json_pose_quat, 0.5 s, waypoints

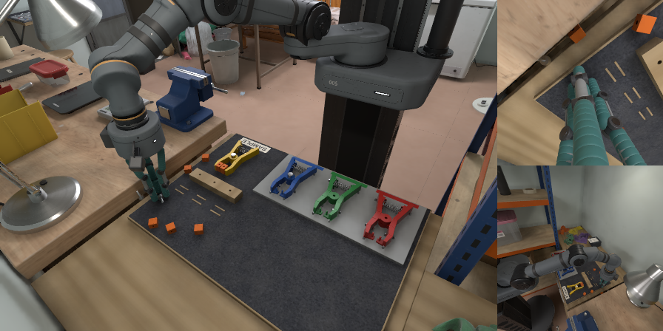R 641 -237 29, 0 0 -100, -100 -4 0, 16. Base. Camera 902 260 529, -59 -48 -65, -59 81 -7
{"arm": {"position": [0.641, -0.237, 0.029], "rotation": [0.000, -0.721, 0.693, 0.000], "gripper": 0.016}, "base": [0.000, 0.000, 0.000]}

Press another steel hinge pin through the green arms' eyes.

{"arm": {"position": [0.641, -0.237, 0.046], "gripper": 0.009}}
